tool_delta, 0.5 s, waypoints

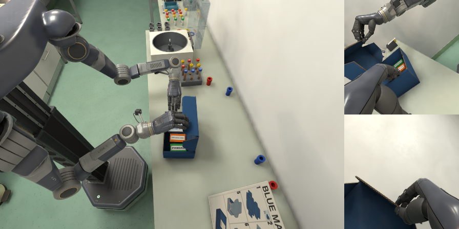R 50 604 386, 85 49 19, 47 -87 12, 0, tips 16 39 124, 22 53 126, 5 53 124, -14 50 122, -27 48 109. L -8 770 601, 0 96 -30, 3 29 96, 96, tips 15 12 123, 22 -107 124, 4 -106 125, -13 -107 122, -28 -105 102. Base. Camera 838, 0 82 57, 100 0 0

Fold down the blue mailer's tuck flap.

R502485511499502501501t504533483i497480490m500492497r502494497 L502503507496501499492t500500500i500503501m501513502r500500500l500500500 B500500500
